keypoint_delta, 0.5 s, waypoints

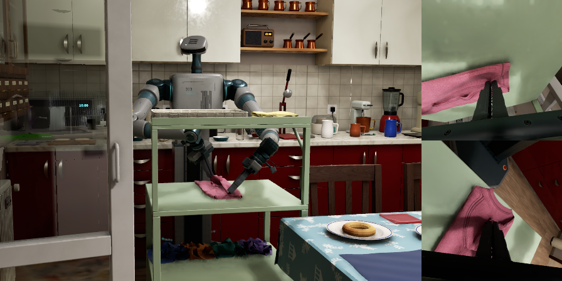R -2 447 2316, 32 85 43, 67 -52 53, 3. L 93 471 2078, -66 74 -14, 12 -9 -99, 3. Base. Camera 1301, 0 12 99, 100 -1 0

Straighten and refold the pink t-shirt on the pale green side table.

R482522490515488516507490510 L498506498500501504501500495 B500500500
